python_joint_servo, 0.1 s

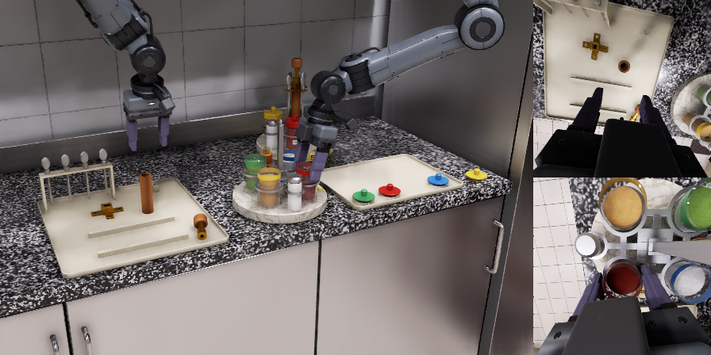R joints -9 18 -56 90 -21 -57 -19, 158 17 940, -2 26 -97, 99 11 1, 58. L joints 8 76 -67 114 -23 -37 99, 252 375 1041, 21 0 -98, 0 -100 0, 59. Torso joints 776. Base. Camera -1056 720 1522, 83 -41 -39, -44 -90 1
right.servo_j([-0.154, 0.307, -0.974, 1.575, -0.368, -0.995, -0.337])
right.gripper.move(0.058)
left.servo_j([0.138, 1.326, -1.168, 1.997, -0.405, -0.642, 1.720])
left.gripper.move(0.059)
torso.move(0.776)
base.move(0.000, 0.000, 0.000)

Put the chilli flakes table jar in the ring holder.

right.servo_j([-0.156, 0.309, -0.973, 1.580, -0.369, -0.997, -0.336])
right.gripper.move(0.063)
